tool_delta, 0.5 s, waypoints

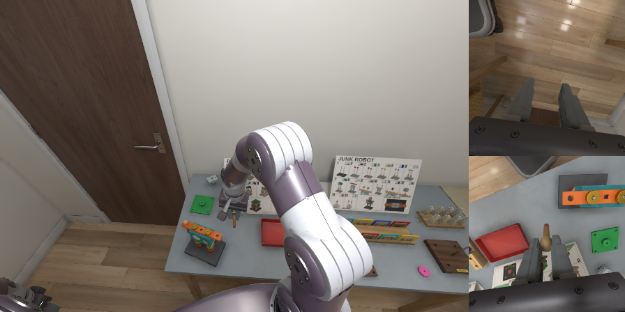R 1 664 388, 0 100 0, -97 0 22, 18. L -639 860 135, 1 100 0, -100 1 3, 38. Base. Head -17 43. Camera 1739, 0 68 73, 100 0 0

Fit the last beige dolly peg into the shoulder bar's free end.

R530559483500501500492 L500500500 B500500500 E500500
